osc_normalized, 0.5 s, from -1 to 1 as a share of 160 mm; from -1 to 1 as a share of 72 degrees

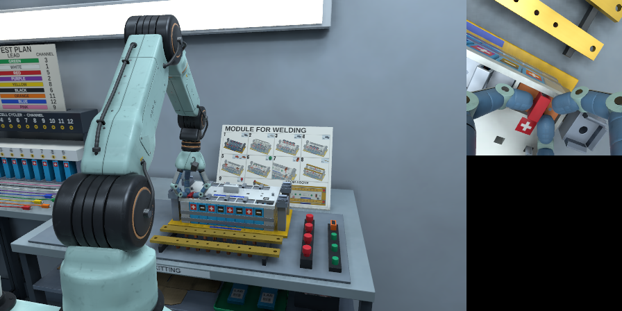R 472 73 101, -16 5 -99, 1 100 5, 19, tips 0 -21 133, 14 9 131, -12 9 130. Base. Camera -449 -319 526, 93 24 -28, 25 -97 -3

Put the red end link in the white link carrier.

[-0.006, -0.001, 0.187, 0.000, 0.000, 0.000, 0.68, 0.000, 0.006, 0.000, 0.006, 0.003, 0.003, -0.012, 0.008, 0.005, 0.000, 0.000, 0.000]
